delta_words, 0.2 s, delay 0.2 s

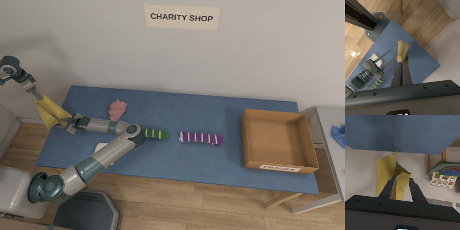R -749 1195 689, -87 43 25, -27 0 -96, 47. L -793 988 747, 0 100 0, -70 0 72, 2. Base. Camera 2245, -1 85 53, 100 2 0

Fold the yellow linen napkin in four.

R left 13 down 5 away 9 L right 0 open 1 B500500500
